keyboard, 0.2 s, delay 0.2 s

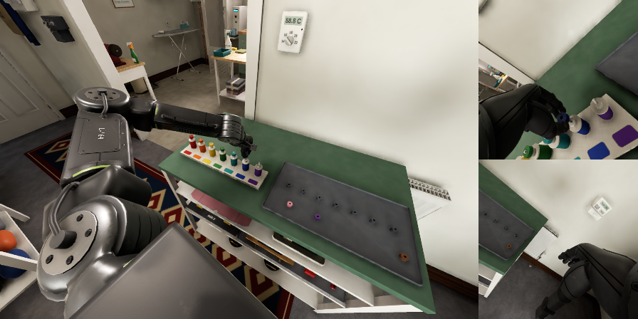R 535 277 -87, 0 100 0, 61 0 79, 81, tips 13 -10 103, 18 89 104, 3 90 105, -11 90 102, -24 88 86. L 26 450 469, -1 100 0, -45 0 -89, 13, tips 13 -26 104, 20 -51 106, 6 -51 105, -8 -36 47, -18 -35 42. Base. Head 38 46. Camera 560, 0 72 70, 100 0 0

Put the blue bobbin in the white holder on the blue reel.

L> s1 x13
